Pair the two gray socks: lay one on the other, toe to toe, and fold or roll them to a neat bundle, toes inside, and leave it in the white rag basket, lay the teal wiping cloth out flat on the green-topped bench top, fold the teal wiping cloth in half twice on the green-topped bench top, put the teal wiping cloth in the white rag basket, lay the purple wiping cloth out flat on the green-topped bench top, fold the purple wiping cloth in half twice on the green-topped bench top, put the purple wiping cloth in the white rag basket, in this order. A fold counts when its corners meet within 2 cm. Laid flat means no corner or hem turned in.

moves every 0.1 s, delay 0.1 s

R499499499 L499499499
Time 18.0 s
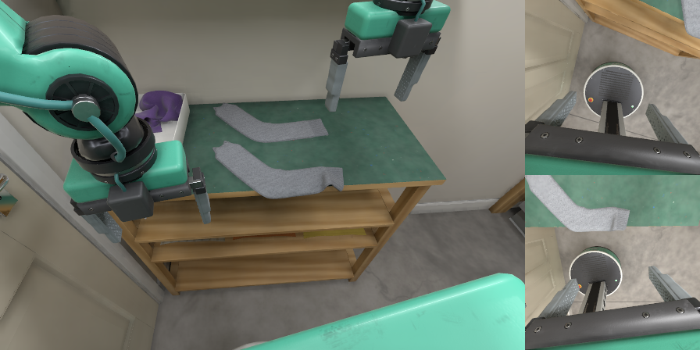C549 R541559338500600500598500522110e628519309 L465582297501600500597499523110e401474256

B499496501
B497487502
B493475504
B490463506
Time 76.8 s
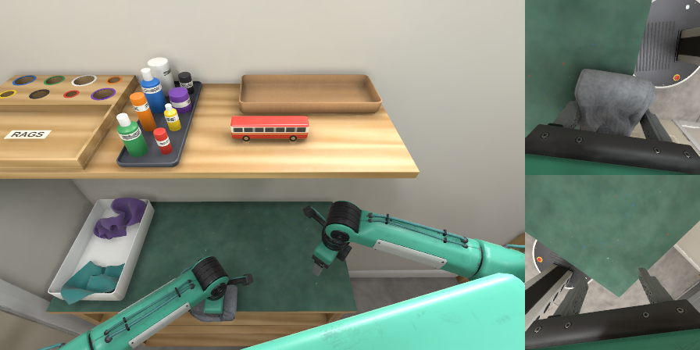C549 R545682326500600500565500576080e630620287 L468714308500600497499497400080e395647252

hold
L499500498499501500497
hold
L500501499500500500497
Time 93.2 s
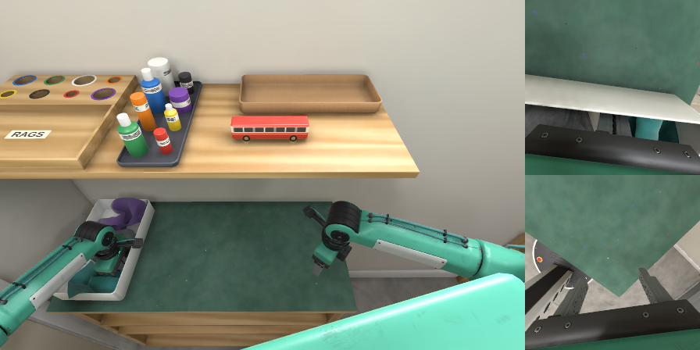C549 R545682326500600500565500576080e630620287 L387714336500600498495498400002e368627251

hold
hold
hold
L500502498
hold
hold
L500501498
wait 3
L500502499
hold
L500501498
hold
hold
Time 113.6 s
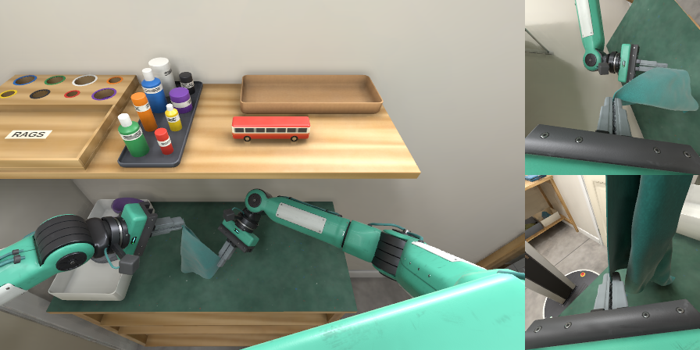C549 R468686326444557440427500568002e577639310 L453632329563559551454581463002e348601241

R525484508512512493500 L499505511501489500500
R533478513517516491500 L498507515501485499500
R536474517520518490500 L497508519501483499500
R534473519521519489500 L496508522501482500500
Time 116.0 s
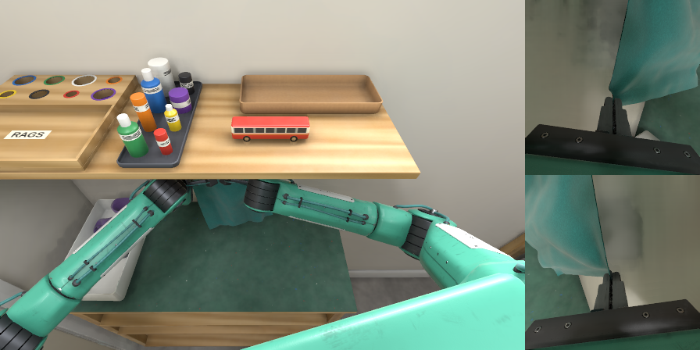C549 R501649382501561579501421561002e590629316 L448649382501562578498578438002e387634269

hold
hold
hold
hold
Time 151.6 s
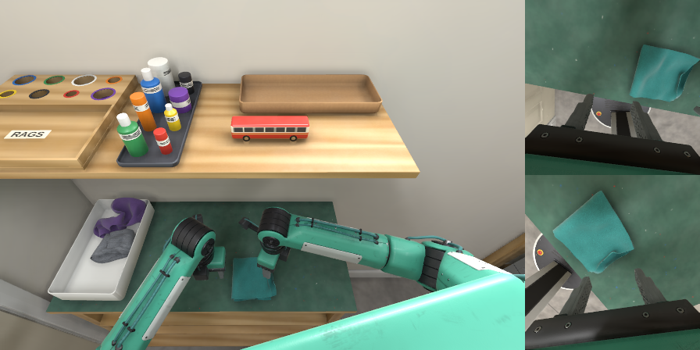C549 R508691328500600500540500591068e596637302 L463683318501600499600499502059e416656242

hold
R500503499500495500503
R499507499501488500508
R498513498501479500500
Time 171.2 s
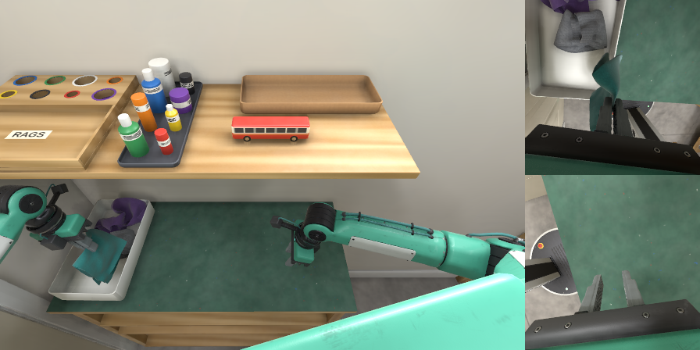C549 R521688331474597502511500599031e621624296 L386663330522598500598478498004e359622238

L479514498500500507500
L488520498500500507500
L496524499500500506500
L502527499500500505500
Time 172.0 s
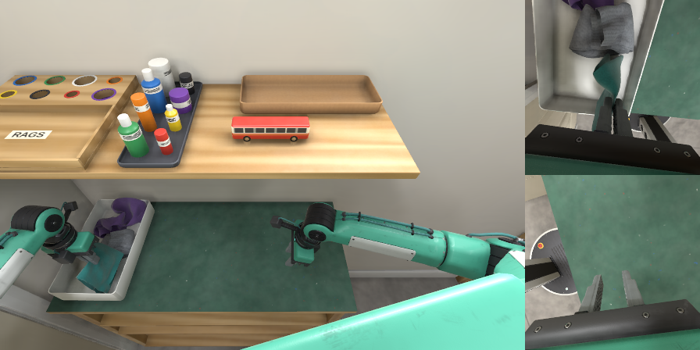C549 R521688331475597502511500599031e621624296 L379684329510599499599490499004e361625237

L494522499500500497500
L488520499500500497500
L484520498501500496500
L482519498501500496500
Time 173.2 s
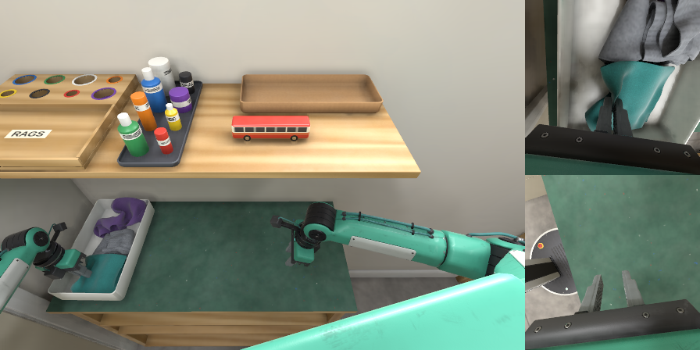C549 R521687331475597502511500599031e621624296 L361708330524597499597476499006e367630241

L499500498500500500500
hold
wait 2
L500498500
L499492500
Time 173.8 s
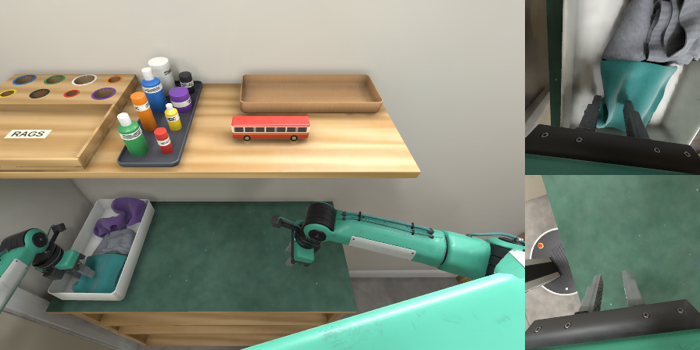C549 R521687331475597502511500599031e621624296 L360708329524597499597476499035e367630242

L497483500
L495470501
L496460505
L502457512502503501500
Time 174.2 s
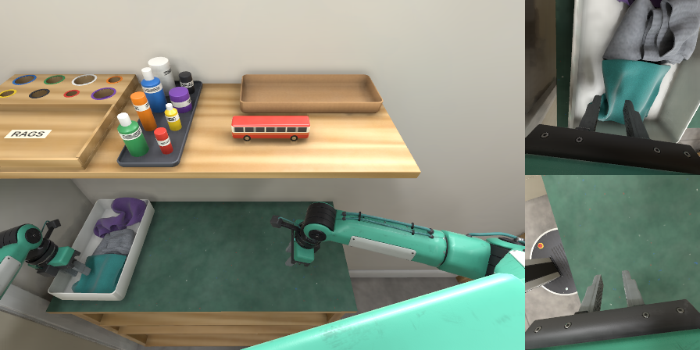C549 R521687331475597502511500599031e621624296 L359701330524597499597476499035e365627240

L510461520505508502500
L517470530509515505500
L522479538513520507500
L524485541515522508500
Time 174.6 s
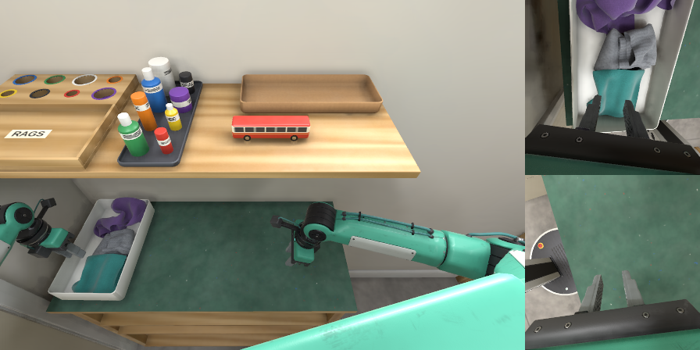C549 R521687332475597502511500599031e621624297 L362685339520598504597481485035e362624243

L523488540514522508500
L517491530511518506500
L512494519508512503500
L506497508
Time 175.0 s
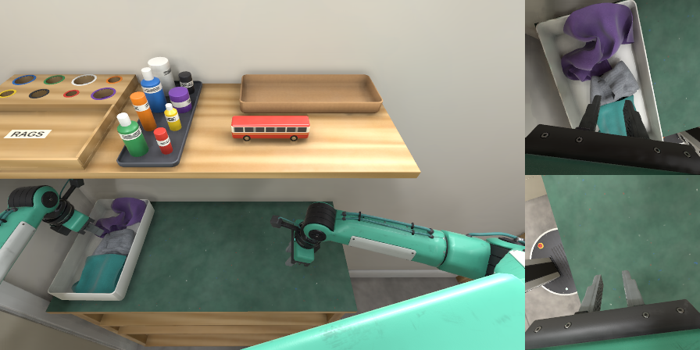C549 R520687331474597502511500599031e621624296 L371680355513597519588497453035e365624250

L502498501501501501500
L500499499
hold
L501499500501500499500
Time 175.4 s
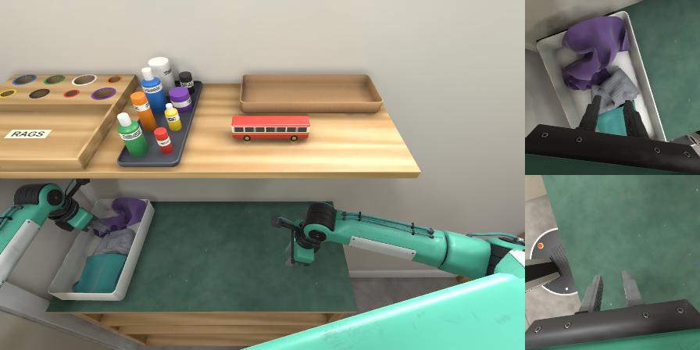C549 R521687331475597503511500599031e621624296 L373679357512597522586500449035e366624251

L502501502502498496500
L503505505503496492495
L506509511505493485500
L509512517507490479494
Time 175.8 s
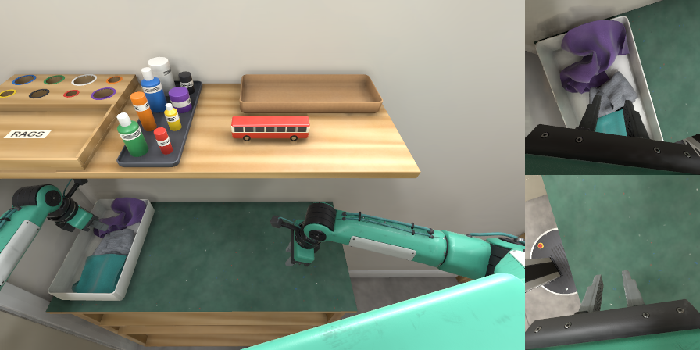C549 R521687331474597502511500599031e621624296 L374681359518595525587496452032e367626251

L511515520508489475500
L512516521509488474496
L512518519508489477500
L512519517507491482500
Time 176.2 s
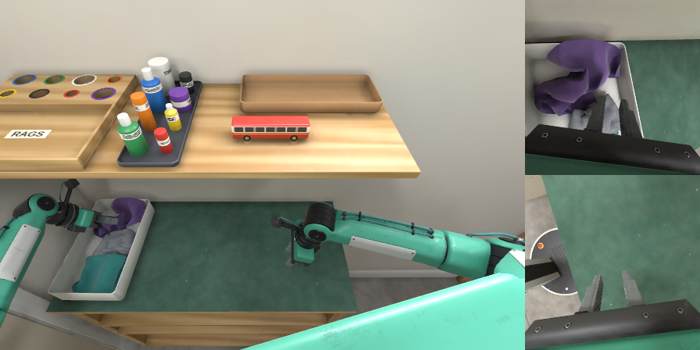C549 R521687331475597502511500599031e621624296 L378687368545580539588468464022e375632256

L513519515504494488500
L512519511502497494500
L509514507
L505508504
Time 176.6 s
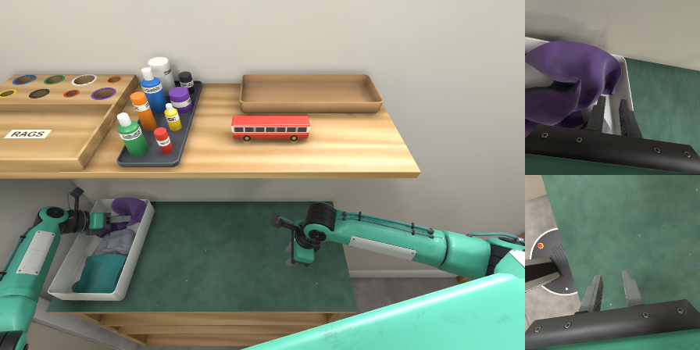C549 R521687331475597503511500599031e621624296 L383696375557567549582452469022e384635263

L503503501
hold
hold
hold
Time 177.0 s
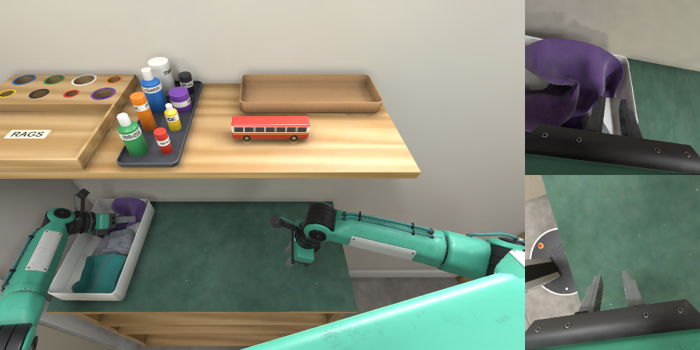C549 R521687331474597502511500599031e621624296 L385698376556567549583453469022e385635265

hold
L501500501
L503501504
L506503507
L508505509500500500497
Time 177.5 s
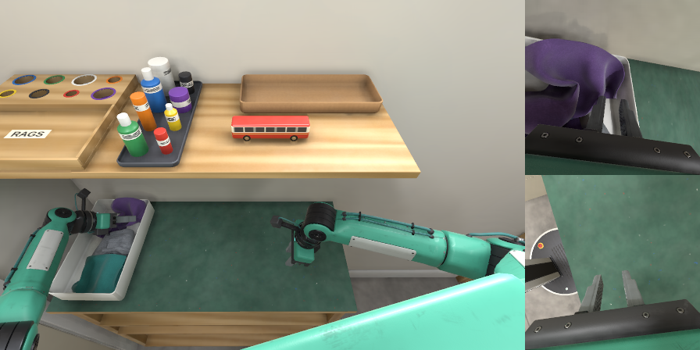C549 R521687331475597502511500599031e621624296 L385699377556567549583453469022e386634267

L510507508
L509507506500500500490
L508505504
L506502502500499500492
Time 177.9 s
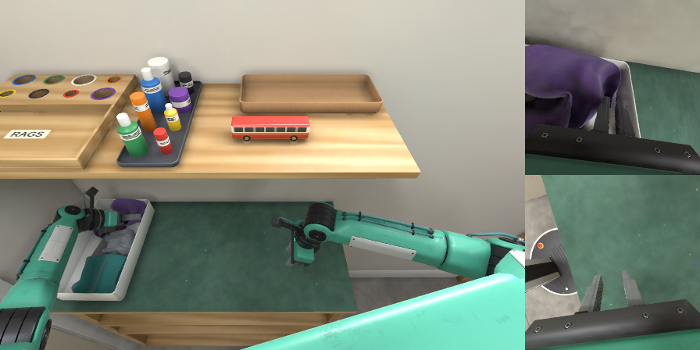C549 R520687331474597502511500599031e621624296 L389702381557566549582452469008e390633272

L503500500
L502500499
L502499499
hold
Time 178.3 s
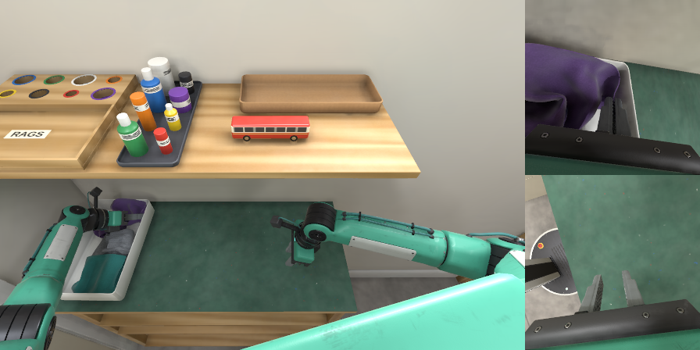C549 R521687331474597503511500599031e621624296 L390703382556566549583452470002e391633273

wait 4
L501498499
hold
hold
hold
L499494497
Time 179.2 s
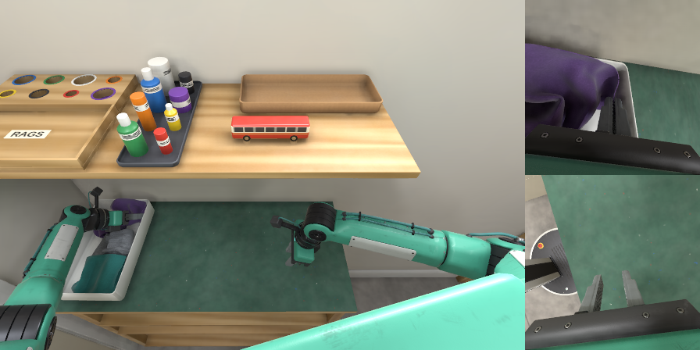C549 R521687331474597502511500599031e621624296 L391703382556566549583452470002e391633273

L496489495
L493482492501501501500
L491476490
L490469491504502506500
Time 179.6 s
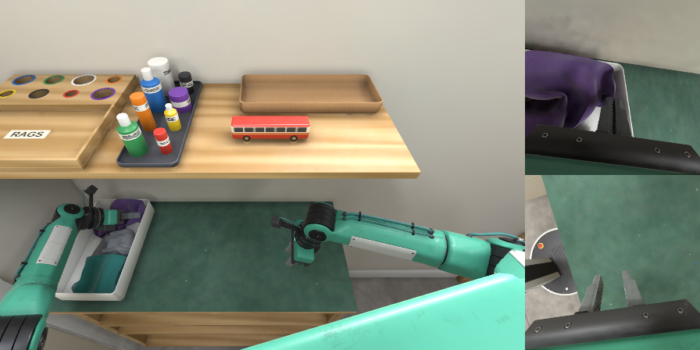C549 R520687331474597502511500599031e621624296 L389698380556567549583453469002e388634269

L490464494507505512500
L492459497511508518500e479495478
L494456499514510524500
L496455499515511527500
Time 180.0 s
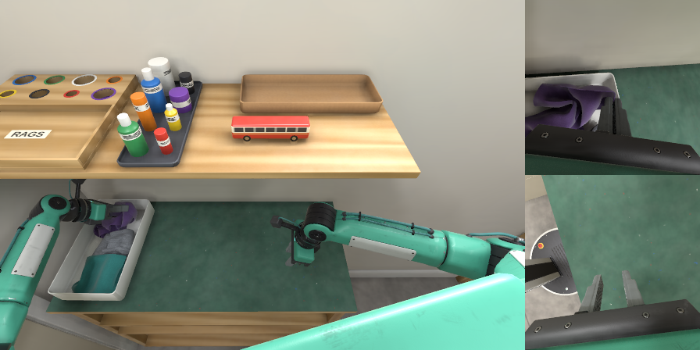C549 R521687331474597502511500599031e621624296 L384682378545571554588477458002e380635258

R500499500500500501503 L498454500516511527500
R498496502501500503500 L503455501516511527500
R494493506501499506517 L509457502516512528500
R489488512500498512500 L514459502516512528500
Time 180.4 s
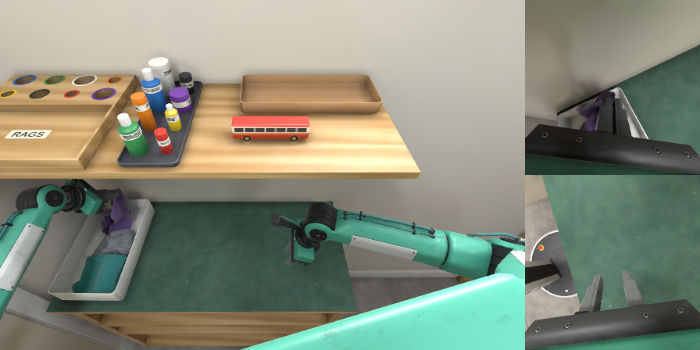C549 R520686332471596503510500599031e621624296 L385663378524571566579526444002e371631249

R486483517500498516531 L516459501516511528500
R484480519501498519500 L517460501516511528500
R482480519502498520524 L519462501515511527500
R482480520501498520500 L526467498514509524500
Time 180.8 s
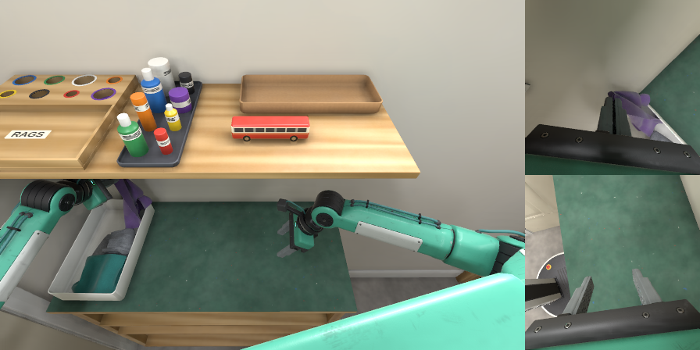C549 R513679340449586503507501600072e623622296 L391645379508560580548568445002e367629245

R482480520501497519514 L533473495512508521500
R484481519501497518500 L540479493510507518500
R486483516501498516500 L545484491509507515500e518516502
R490488510501499511500 L547486490508506513500e520518502
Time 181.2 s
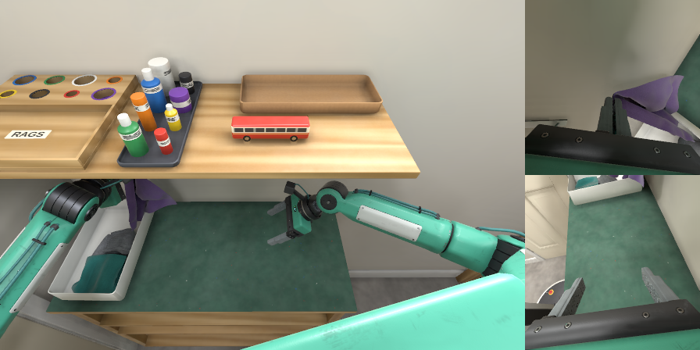C549 R506671349427568501502501600090e622622296 L406635376502546589518587455002e369631244

R495493505501500507500 L546489488507505512500
R498496501 L541491485506504510500
L535494482504502507500
L530497480502501503500
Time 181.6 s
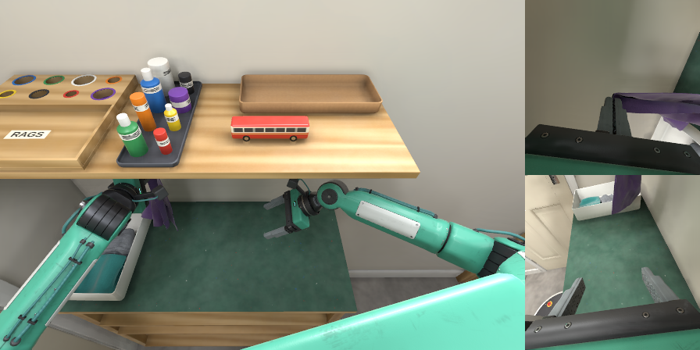C549 R503669352421561502502500600090e621624296 L425630370501537593501593463002e377638244

L527499478
L525501476
L525501476
L525500478
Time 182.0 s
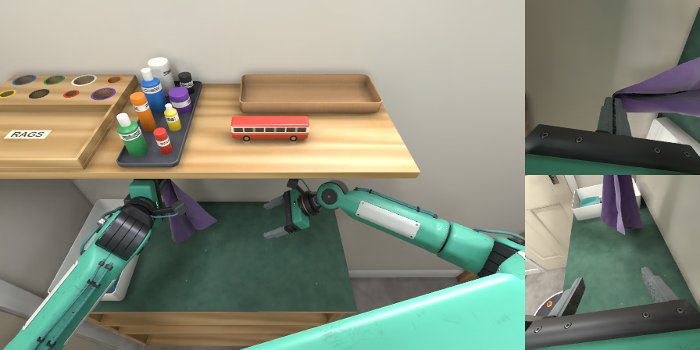C549 R503669352421562502502500600090e621624296 L437630361501536593499593464002e383643240

L523500480
L517500484
L510500489
L505499495
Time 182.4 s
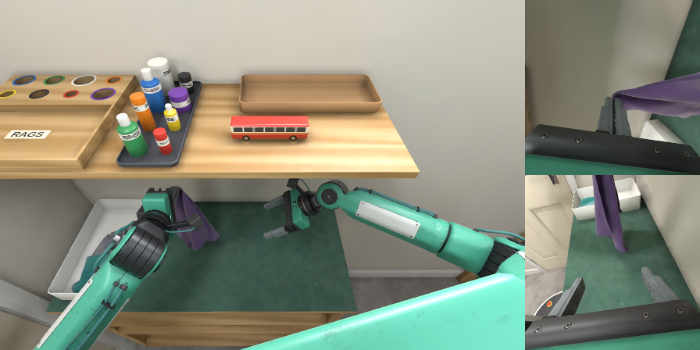C549 R503669352421562502502500600090e621624296 L445631353500536593499593464002e389648237

hold
hold
hold
hold
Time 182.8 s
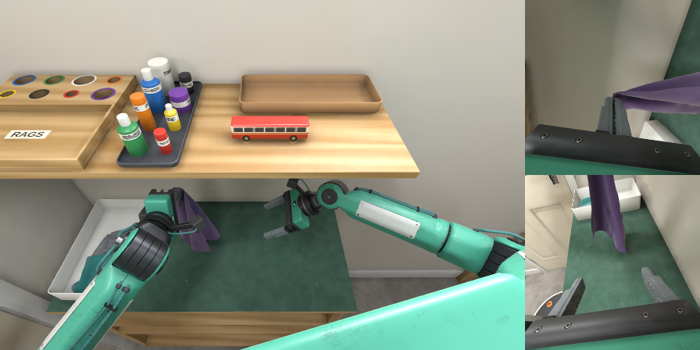C549 R503669352421562502502500600090e621624296 L446631353500536593499593464002e390648236

L500499498
hold
L499500498
hold
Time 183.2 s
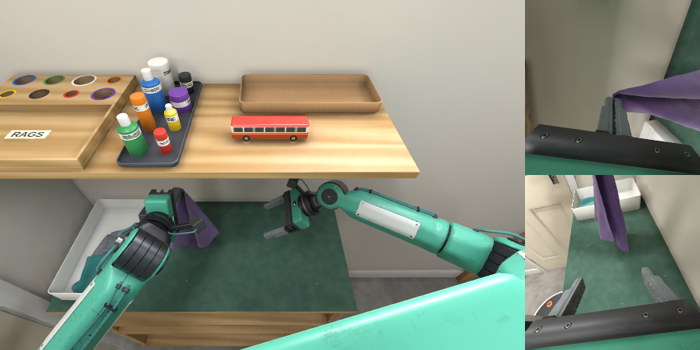C549 R503669352421562502502500600090e621624296 L446631352500536593499593464002e390648236

hold
hold
hold
hold
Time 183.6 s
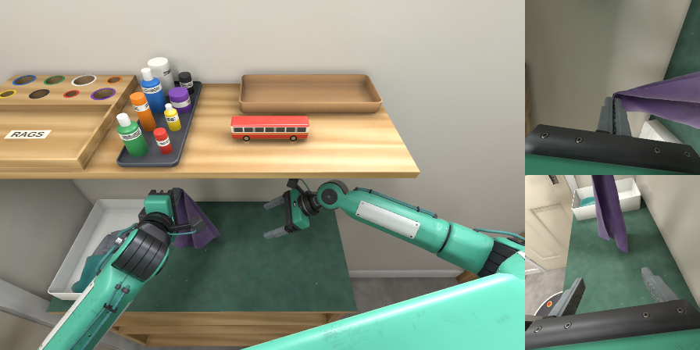C549 R503669352421562502502500600090e621624296 L446631352500536593499593464002e390648236

hold
hold
hold
hold
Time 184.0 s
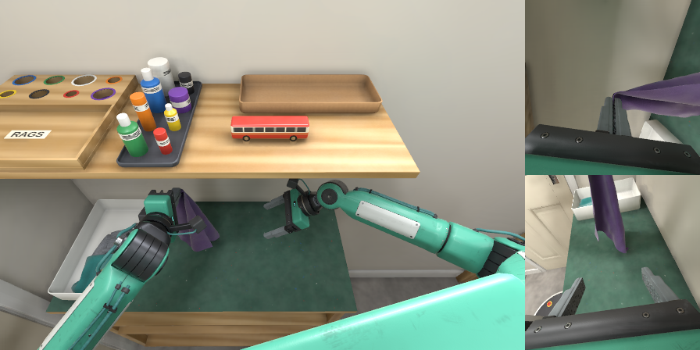C549 R503669352421562502502500600090e621624296 L446631352500536593499593464002e390648236

hold
hold
hold
hold
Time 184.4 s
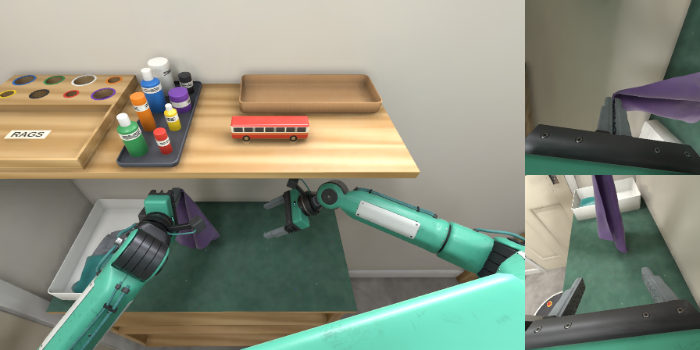C549 R503669352421562502502500600090e621624296 L446631352500536593499593464002e390648236

hold
hold
hold
hold
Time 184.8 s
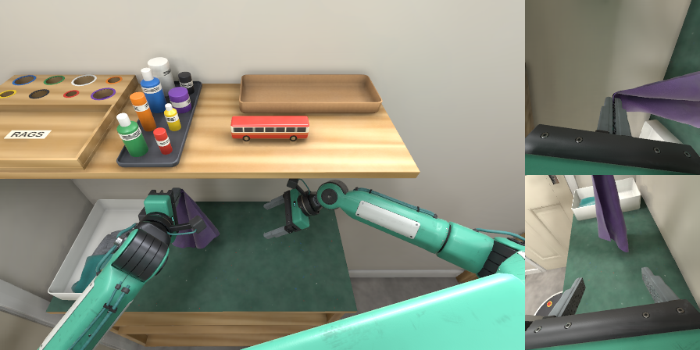C549 R503669352421562502502500600090e621624296 L446631352500536593499593464002e390648236

hold
hold
hold
hold
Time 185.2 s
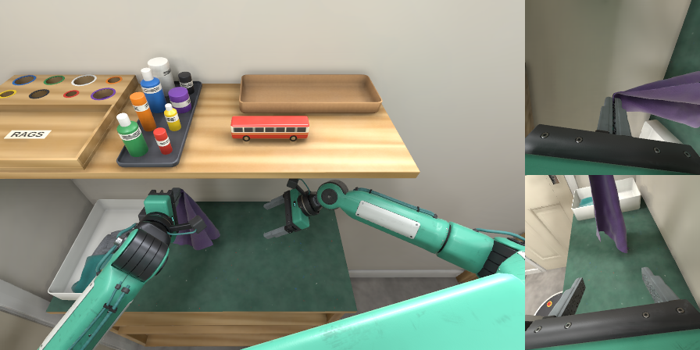C549 R503669352421562502502500600090e621624296 L446631352500536593499593464002e390648236

hold
hold
hold
hold
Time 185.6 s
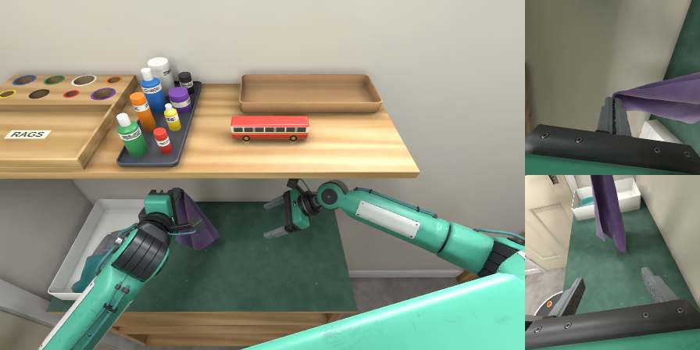C549 R503669352421562502502500600090e621624296 L446631352500536593499593464002e390648236

hold
hold
hold
hold
